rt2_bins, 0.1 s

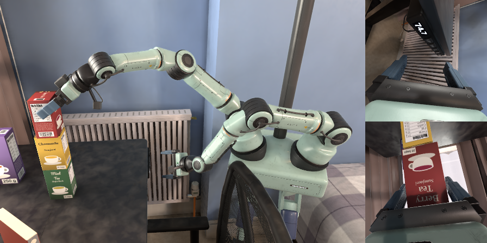R 354 -737 1162, 32 -75 -58, 92 39 0, 94. L 29 -470 777, -34 -84 -43, -51 -22 83, 94. Camera 1016 -91 1530, -85 -26 -45, -29 96 1

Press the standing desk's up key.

0 124 138 141 128 128 128 1 127 130 134 128 128 128 0
